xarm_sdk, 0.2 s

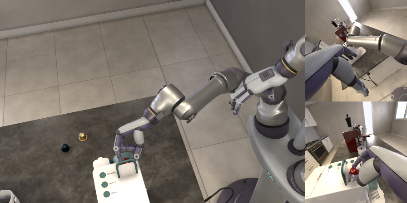R 743 61 288, 34 67 -66, 91 -41 5, 5, tips 16 30 136, 24 68 138, 6 35 95, -11 30 85. L 316 54 421, 0 0 -100, -99 13 0, 106, tips 17 12 136, 28 -115 137, 5 -116 138, -18 -116 134. Camera 791 680 1291, -15 -63 -76, -96 28 -4
right.set_servo_cartesian([743.3, 61.3, 288.3, 175.6, -48.7, 68.9])
right.set_gripper_position(44)
right.move_thumb(16.4, 29.6, 136.4)
right.move_index(23.9, 67.9, 137.9)
right.move_middle(5.5, 35.3, 95.3)
right.move_ring(-10.9, 29.9, 85.4)
left.set_servo_cartesian([316.4, 54.3, 421.5, -180.0, 0.0, -97.7])
left.set_gripper_position(850)
left.move_thumb(16.5, 12.1, 135.8)
left.move_index(28.4, -114.9, 137.3)
left.move_middle(5.5, -115.6, 137.8)
left.move_ring(-17.6, -116.0, 133.8)

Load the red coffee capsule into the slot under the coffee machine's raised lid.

right.set_servo_cartesian([746.2, 65.5, 277.3, 175.5, -48.8, 69.0])
right.set_gripper_position(27)
right.move_thumb(16.5, 31.3, 136.7)
right.move_index(24.0, 66.7, 137.6)
right.move_middle(5.5, 35.2, 95.8)
right.move_ring(-10.9, 29.9, 86.1)
left.set_servo_cartesian([316.2, 54.3, 421.5, -180.0, 0.0, -97.7])
